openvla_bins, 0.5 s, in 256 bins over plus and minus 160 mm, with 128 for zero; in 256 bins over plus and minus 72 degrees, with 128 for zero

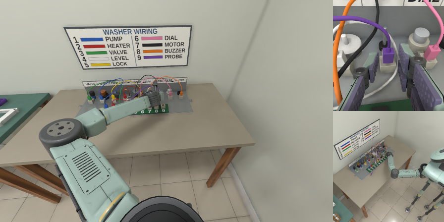R -54 -114 848, 6 -23 97, 100 -2 -7, 29. Base. Head -5 42. Camera 547, 0 -74 -67

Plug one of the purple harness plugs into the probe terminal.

123 120 32 125 128 128 62 128 128 128 128 128
